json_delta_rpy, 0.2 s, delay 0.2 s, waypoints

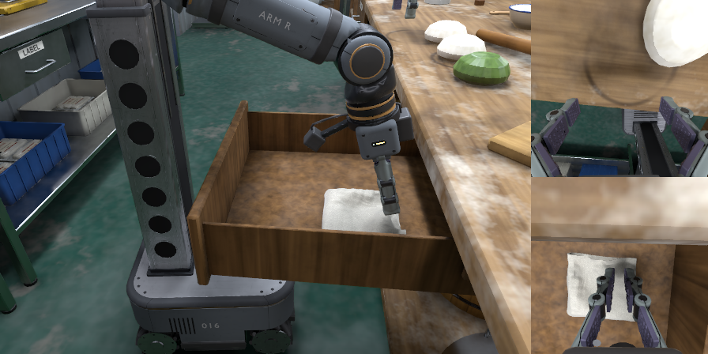R 350 -407 712, 28 -3 -96, -13 -99 0, 14. L 532 216 854, 0 0 -100, 0 -100 0, 106. Camera 164 -908 1079, 0 84 -54, 100 -1 -3

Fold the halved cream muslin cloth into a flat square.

{"right": {"position": {"x": 21.1, "y": 11.8, "z": -28.0}, "rotation": {"roll": -1.3, "pitch": -4.4, "yaw": 0.0}}, "left": {"position": {"x": -0.2, "y": 0.2, "z": 0.1}, "rotation": {"roll": -0.1, "pitch": -0.1, "yaw": 0.0}}}
